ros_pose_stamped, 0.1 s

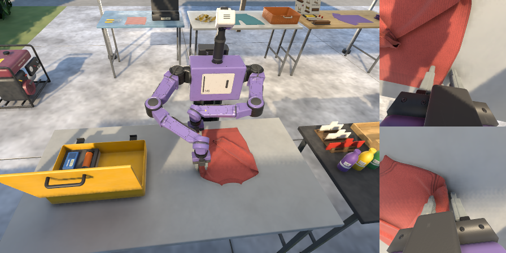R 559 -135 18, -1 8 -100, 2 -100 -8, 40. L 320 -138 15, 0 8 -100, 2 -100 -8, 38. Base. Camera 1225 -284 999, -71 8 -70, 8 100 3
right_pose: {position: {x: 0.5586, y: -0.1350, z: 0.0176}, orientation: {x: -0.999, y: -0.012, z: 0.003, w: 0.039}}
right_gripper: {position: 0.0398}
left_pose: {position: {x: 0.3201, y: -0.1380, z: 0.0155}, orientation: {x: -0.999, y: -0.012, z: -0.002, w: 0.042}}
left_gripper: {position: 0.0385}
base: {forward: 0.0000, left: 0.0000, turn_left: 0.000}

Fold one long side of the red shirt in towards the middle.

right_pose: {position: {x: 0.5588, y: -0.1341, z: 0.0134}, orientation: {x: -0.999, y: -0.012, z: 0.002, w: 0.039}}
left_pose: {position: {x: 0.3193, y: -0.1371, z: 0.0123}, orientation: {x: -0.999, y: -0.012, z: -0.002, w: 0.042}}
